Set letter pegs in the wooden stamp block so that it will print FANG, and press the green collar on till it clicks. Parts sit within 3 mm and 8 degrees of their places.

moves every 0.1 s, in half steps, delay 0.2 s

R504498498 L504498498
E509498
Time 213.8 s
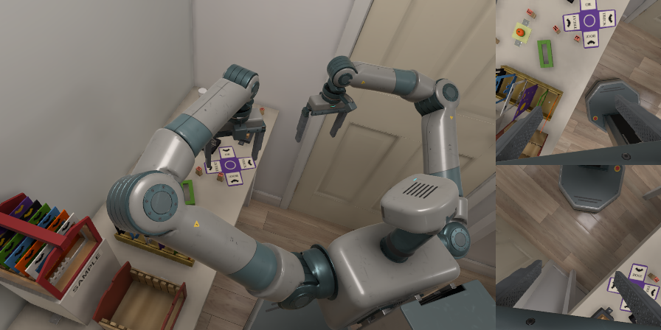C549 R584679442500600500404500471128e667627441 L509665394500600500596500529128e473606317

E532494
R501498498 E565488
E599482
L501498499 E624478
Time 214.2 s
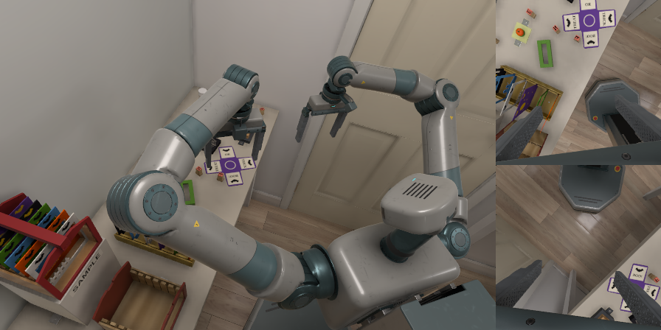C549 R584679442500600500404500472128e667627441 L509665394500600500596500529128e473606317

E637476
E634476
E617479
E587484
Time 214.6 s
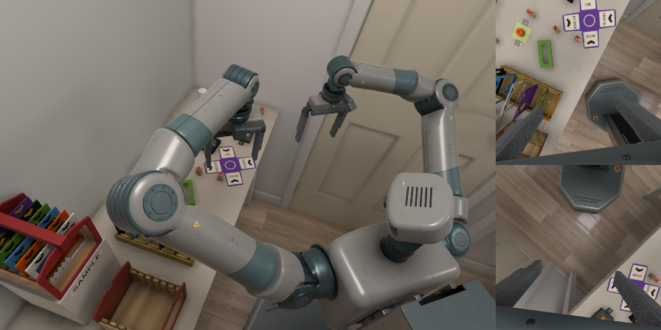C549 R584679442500600500404500472128e667627441 L509665394500600500596500529128e473606317

E551491
hold
hold
hold
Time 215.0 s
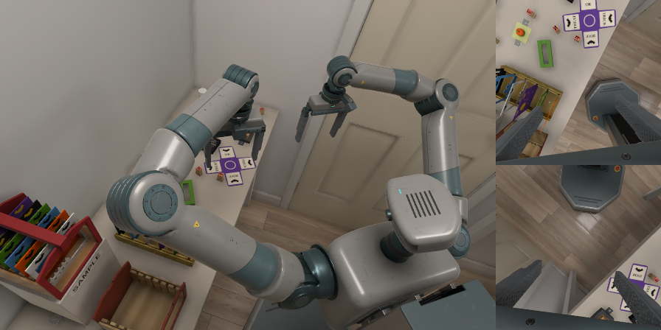C549 R584679442500600500404500472128e667627441 L509665394500600500596500529128e473606317

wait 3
R504496498 L504496498
R504486498e500490502 L504486498e502486504
R504468498e500472502 L504468498e500470504
R502448498e498454500 L502448498e502452504
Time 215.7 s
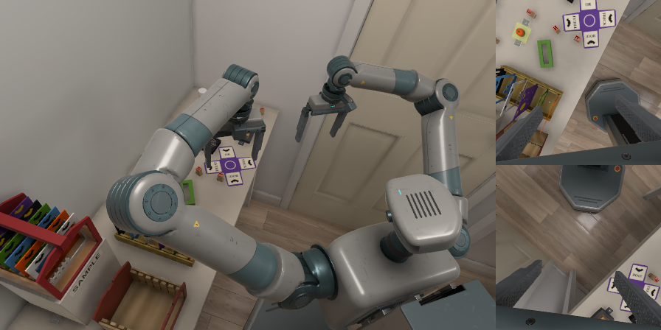C549 R584679442500600500404500471128e667626441 L509664394500600500596500529128e473606317

R502434498e498444500 L502432498e504442504
R502432498e498442500 L502430498e504440504
R502436498e498444500 L504434498e502440506
R504442498e498446502 L504442498e500442506
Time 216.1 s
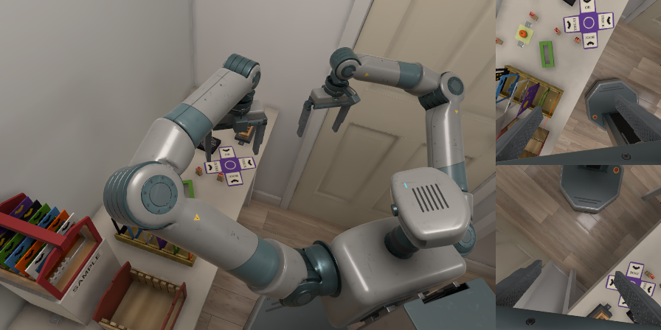C549 R584670442500600500404500472128e667618441 L509656394500600500596500529128e473598317

R504454498e500450504 L504454498e496446506
R504470498 L502470498
hold
hold
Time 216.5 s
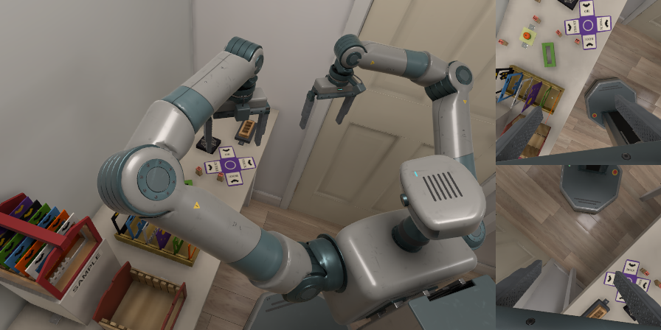C549 R584662441500600500404500471128e667610441 L509648394500600500596500529128e473590317

hold
hold
hold
B501500502
